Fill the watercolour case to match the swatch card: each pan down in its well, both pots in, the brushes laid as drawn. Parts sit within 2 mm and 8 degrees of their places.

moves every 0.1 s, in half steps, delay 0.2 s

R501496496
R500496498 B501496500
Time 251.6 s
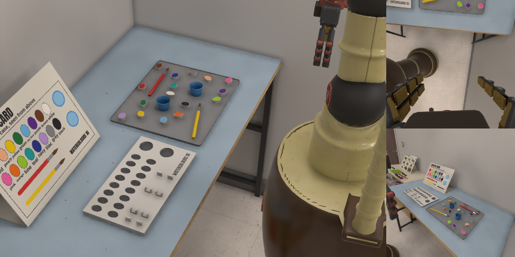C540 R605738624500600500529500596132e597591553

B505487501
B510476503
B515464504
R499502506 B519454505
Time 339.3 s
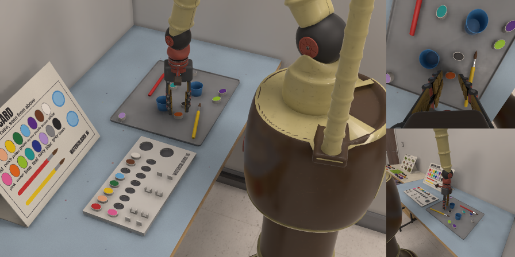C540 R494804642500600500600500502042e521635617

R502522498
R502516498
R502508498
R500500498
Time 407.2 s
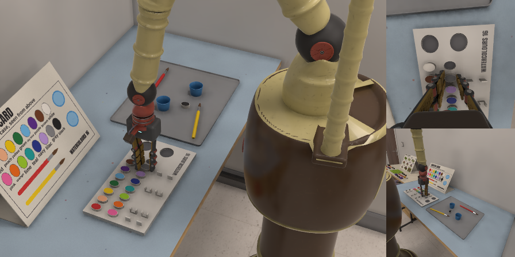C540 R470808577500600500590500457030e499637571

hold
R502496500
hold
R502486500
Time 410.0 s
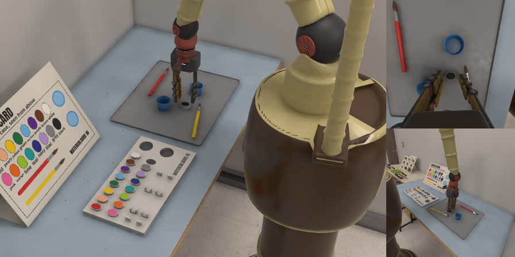C540 R500804657500600500595500469042e527637625

R501496496
hold
hold
R500496498
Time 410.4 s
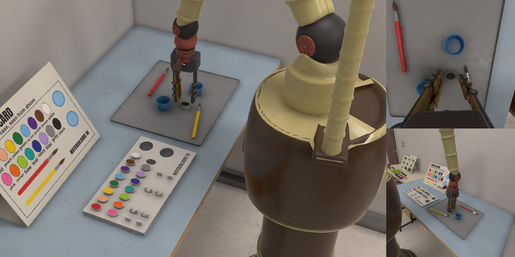C540 R500804657500600500595500469042e527637625

hold
R500500498
R503512496500496500500
R503522496500496500484
R503520496
R501512496
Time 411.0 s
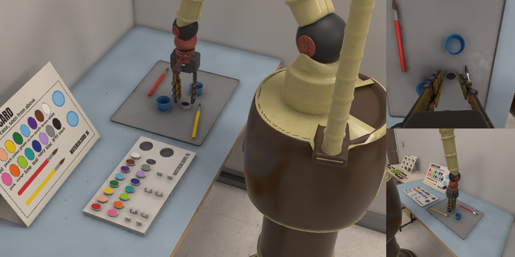C540 R500806657500600499595500470042e526640626

R500504498
hold
hold
hold
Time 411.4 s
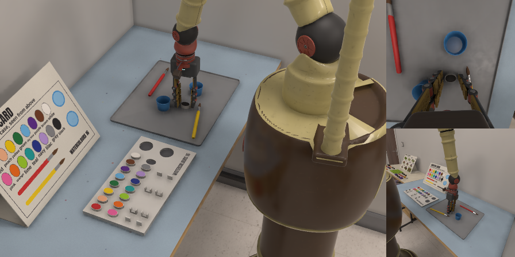C540 R500809657500600500595500470036e526642626

hold
hold
R501482496
R501468494
R497450485
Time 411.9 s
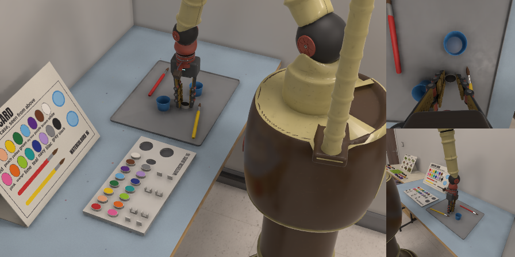C540 R500809657500600500595500470030e526641626

R491442465
R478446438500502500500
R468460410500504500500
R463476392500506500500
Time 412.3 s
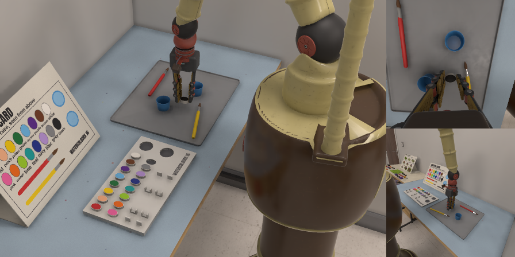C540 R498798652500600500595500470030e526631619

R460488387498508500500
R460496387498508500500
R460496387498508502500
R463498386498508502500
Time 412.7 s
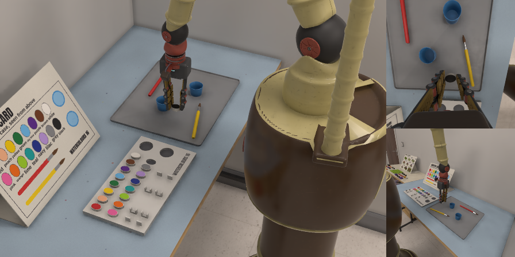C540 R490794629500600501594500465030e518626604

R463500386498508502500
R461504386498508502500
R460510387498508502500
R466522401498506502500
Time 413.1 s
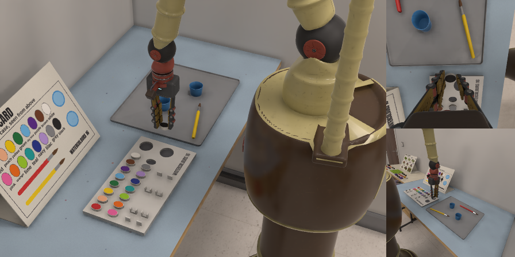C540 R481794605500600501592500460030e511625588

R472530421498504502500
R484532452
R492528480
R501516496
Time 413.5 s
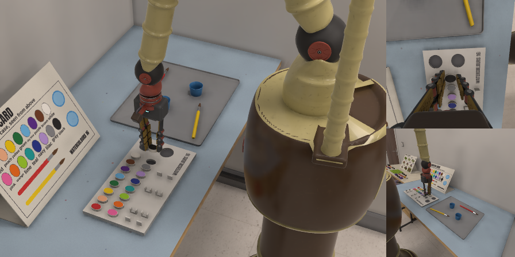C540 R473800585500600501590500457030e503631577

hold
R504496503500500500500
R504498501
hold
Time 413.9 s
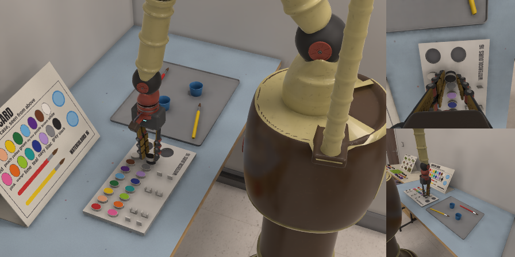C540 R473803584500600500590500457030e503632577

hold
hold
hold
R504496503
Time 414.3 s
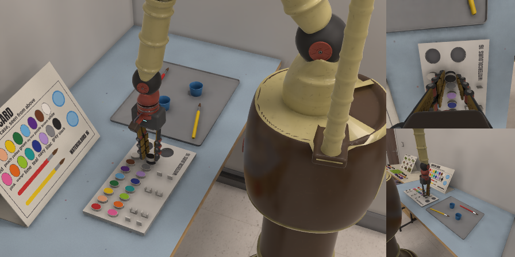C540 R473803584500600500590500457030e502633577

hold
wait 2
R502506502
R502514502
R502516500
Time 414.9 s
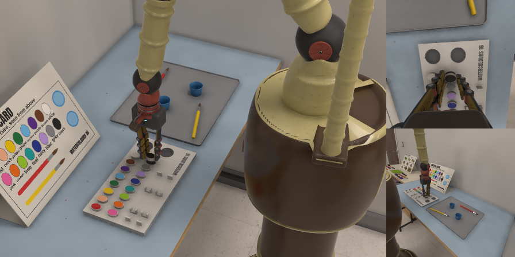C540 R473803584500600500590500457030e502633577

R502512500
R502508500
R502506500
R502502502
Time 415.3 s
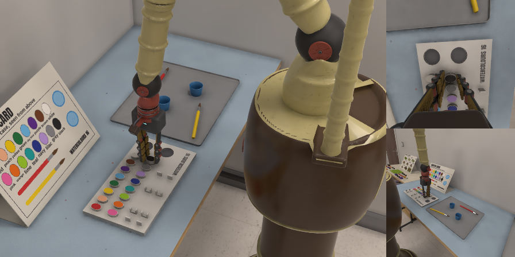C540 R473807584500600500590500457030e501636577

hold
hold
hold
R502498500500500500512
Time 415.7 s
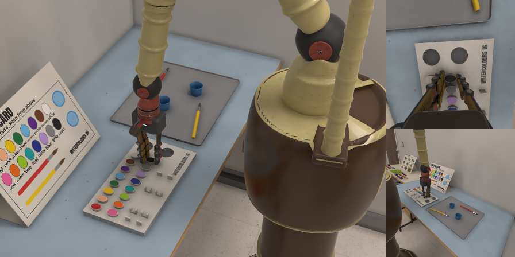C540 R473808584500600500590500457030e500637577

hold
hold
hold
hold
hold
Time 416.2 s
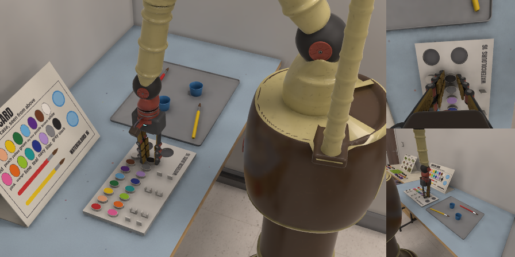C540 R473808584500600500590500457037e500637577

hold
hold
R504490501
R504476501
R504460511
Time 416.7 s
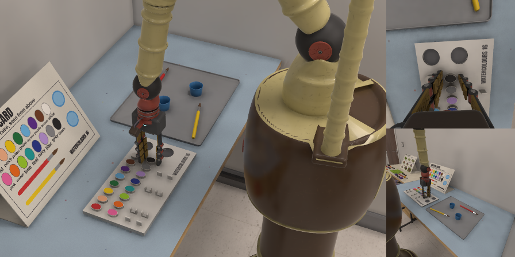C540 R473808584500600500590500457042e501636577

R504450529
R508452559500500500520
R511462592
R515476615
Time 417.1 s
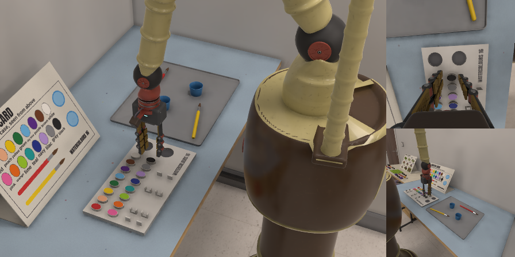C540 R474798591500600500590501457042e506629581

R513486623
R515494624
R515496624
R515498622
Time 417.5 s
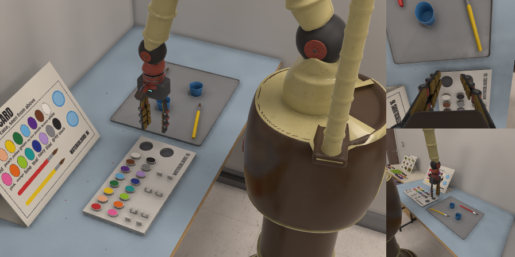C540 R476795616500600499590500457061e512628597

R515500622
R514502617
R512506607
R509510584
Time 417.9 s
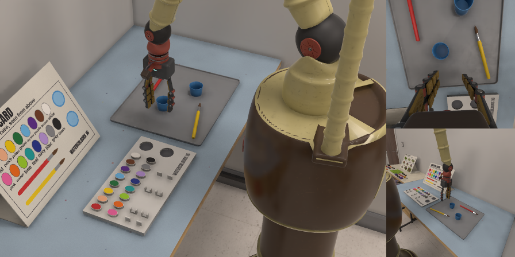C540 R479796643500600499590500457062e517632612

R506512550
R503510523
hold
hold
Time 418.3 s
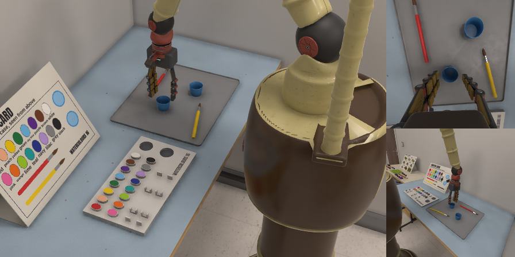C540 R481799656500600499590500456062e518637620

hold
hold
hold
hold
R501496496
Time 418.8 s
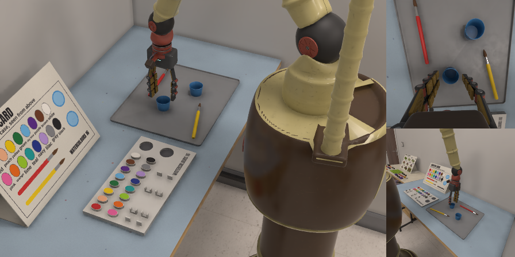C540 R481799656500600500590500457062e518637620

hold
R501496496
hold
hold
R500512498
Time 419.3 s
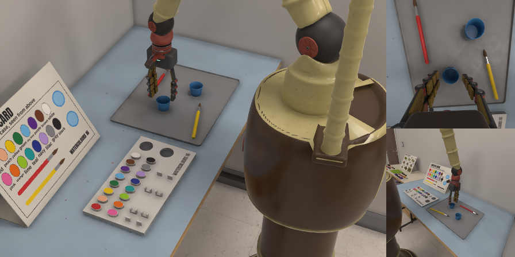C540 R481799656500600500590500457062e518637619

R501526496500500500482
R503528496
R500518500
R502508498
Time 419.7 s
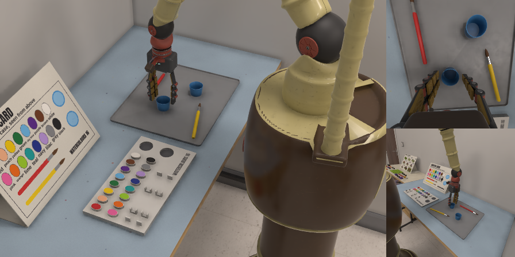C540 R481804655500600500590500457062e517641621

hold
hold
R500496498
hold
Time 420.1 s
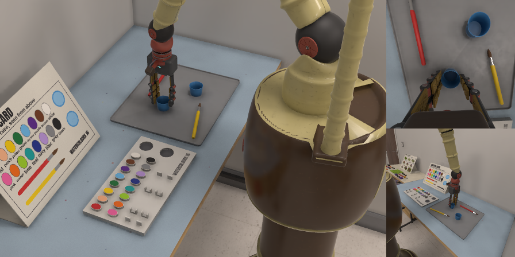C540 R481805655500600500590500457047e517642621

hold
hold
R502480498
R501462494
R497446483
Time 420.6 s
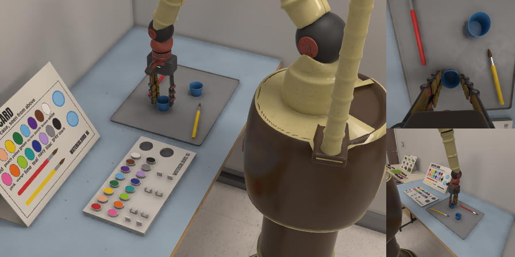C540 R481804655500600500590500457047e517642621

R495440464
R486448428
R477464393
R471480375
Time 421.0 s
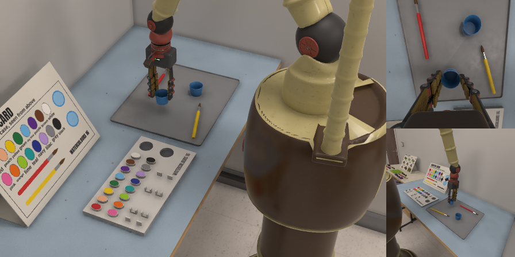C540 R479793648500600500590501456047e518631613

R472492371
R474502372
R475508376
R477518393
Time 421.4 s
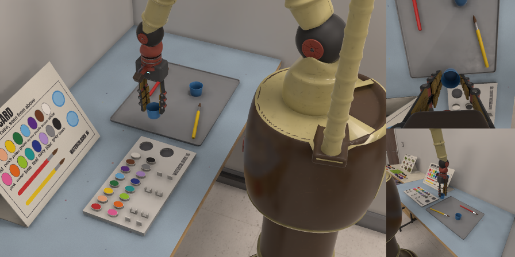C540 R472791621500600501590500457047e512626597

R482526419
R491532455
R497530485
R502518498
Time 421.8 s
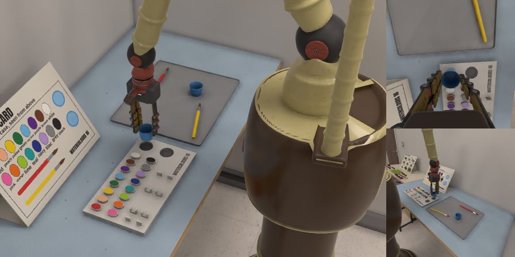C540 R468797603501600501590500457047e506630587

hold
hold
hold
R502498500
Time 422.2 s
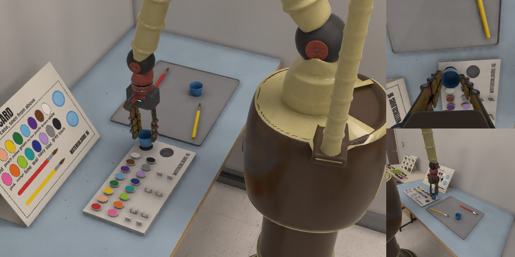C540 R468799602500600500590500457047e505632588

hold
R502498502
hold
R504498503
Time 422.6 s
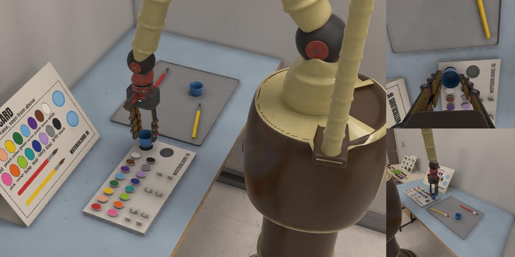C540 R468799603500600500590500457047e505632588

hold
hold
hold
R500508498
R500518498
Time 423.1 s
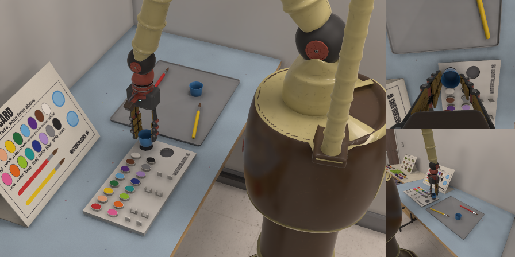C540 R468800603500600500590500457047e505632588

R502520500
R500512502
R502508500
R502506498
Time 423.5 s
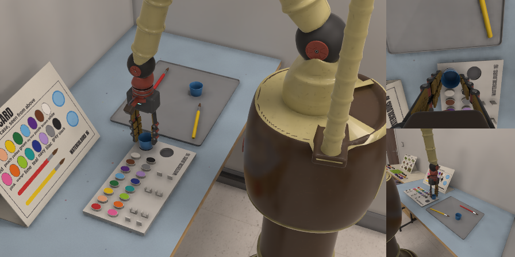C540 R468803603500600500590500457047e503636589

hold
R502500500
hold
hold
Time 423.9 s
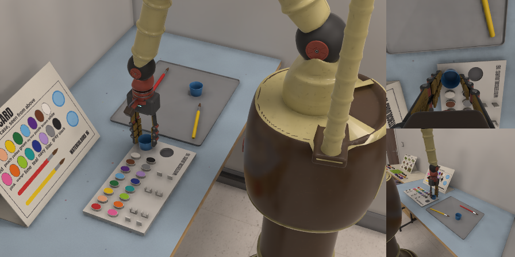C540 R468805603500600500590500457047e503636589

R502498500
hold
hold
hold
R502496500
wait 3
R502496500500500500515
hold
R502498500
hold
hold
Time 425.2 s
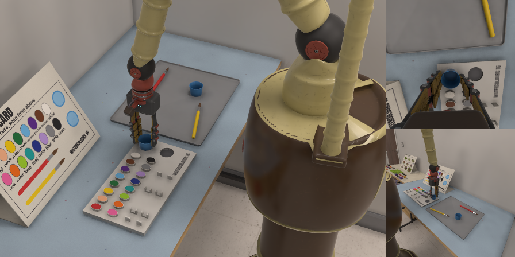C540 R468804603500600500590500457047e503636589

hold
hold
hold
R502494498
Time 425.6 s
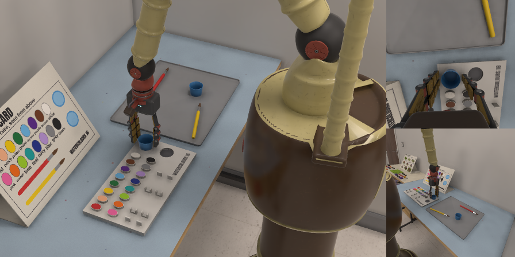C540 R468805603500600500590500457062e503636589

R502482498
R505472503
R512464519
R524464540
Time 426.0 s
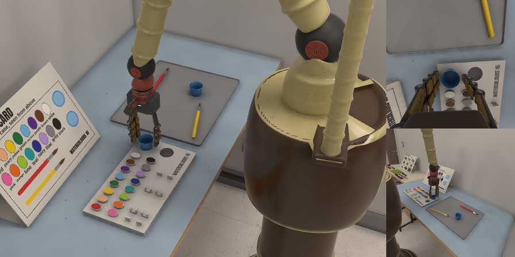C540 R468803603500600500590500457062e504634589

R539470569
R552480593
R560490604500500500500
R563494607
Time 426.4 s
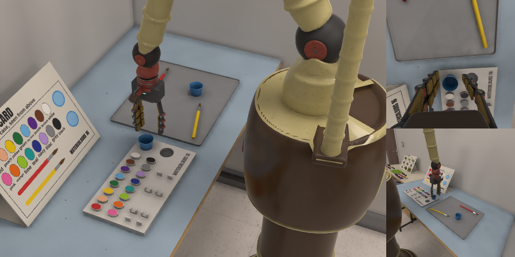C540 R474796614500600500590500457062e511629597

R563496607
R561498607
R561498607
R561498607
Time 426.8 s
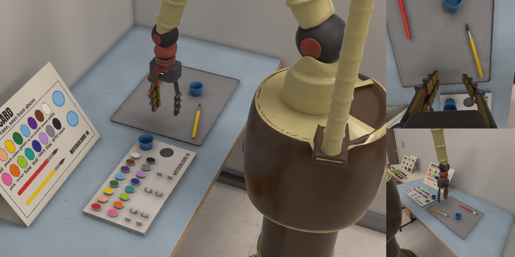C540 R487795637499600499590500457062e521629612

R561498607
R560500604
R556504595
R548508582
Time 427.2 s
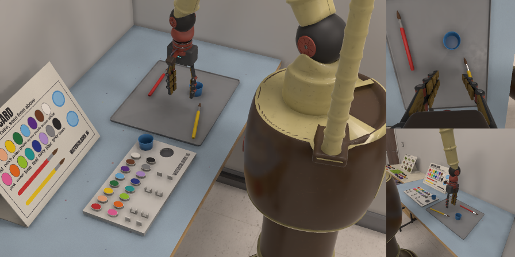C540 R500796661499600499590500457062e531632626

R534512554
R519514528
R506506509
hold
